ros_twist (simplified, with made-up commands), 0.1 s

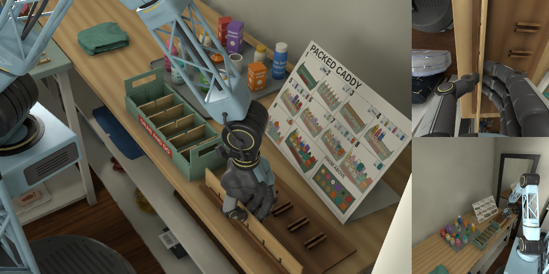R 373 -494 867, 7 -2 -100, 98 -18 7, 0, tips 0 -12 176, 30 11 178, 0 11 178, -30 11 178. Base. Camera -224 -967 1778, 52 53 -67, 72 -70 0

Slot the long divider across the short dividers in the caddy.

twist: {linear: {x: 0.000, y: 0.000, z: 0.141}, angular: {x: 0.00, y: 0.00, z: 0.00}}
gripper: {position: 0.000}
thumb: {thumb_x: 0.000, thumb_y: 0.000, thumb_z: 0.000}
index: {index_x: 0.000, index_y: 0.000, index_z: 0.000}
middle: {middle_x: 0.000, middle_y: 0.000, middle_z: 0.000}
ring: {ring_x: 0.000, ring_y: 0.000, ring_z: 0.000}
cmd_vel: {linear: {x: 0.000, y: 0.000}, angular: {z: 0.00}}
